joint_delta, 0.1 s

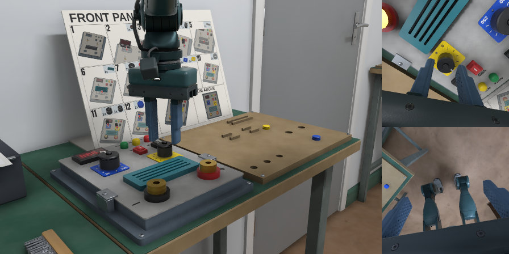R joints 113 26 -91 99 -68 95 -105, 412 -63 270, 0 0 -100, 0 -100 0, 110. L joints 39 108 -64 108 97 -64 -28, 279 540 60, 0 0 -100, 51 86 0, 34. Torso joints 367. Base. Camera -338 581 269, 94 -14 -30, -15 -99 -1

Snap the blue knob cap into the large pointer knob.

L503496531543488473554497 B500500500
